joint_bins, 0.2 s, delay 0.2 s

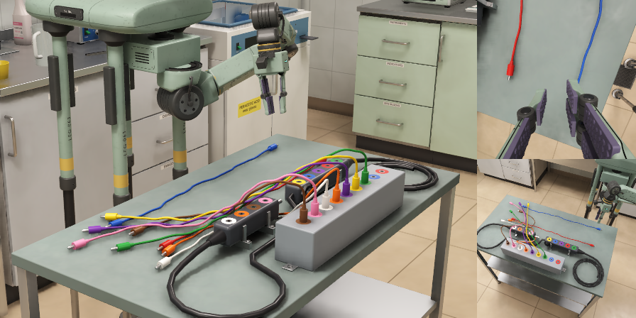R joints -68 107 50 123 61 102 10, 573 -11 987, 21 -7 -98, -95 -25 -18, 25. Torso joints 530. Base. Camera 1705 -1760 1576, -55 77 -33, 81 59 1

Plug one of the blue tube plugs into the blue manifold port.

134 133 138 125 123 140 143 54 128 128 128 128
